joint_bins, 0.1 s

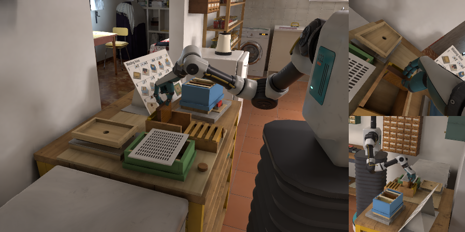R joints 12 43 109 31 -82 24, 482 -428 164, 0 0 -100, 98 -21 0, 10, tips 15 35 124, 24 61 125, 6 60 125, -10 40 60, -21 40 55. Torso joints 434. Base. Camera 304 577 572, 12 -90 -42, -99 -14 1

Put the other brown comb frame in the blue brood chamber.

133 132 130 130 121 134 0 128 128 128 128 128 128 128 128 128 128 128 128 128 128 127 128 128 128 128
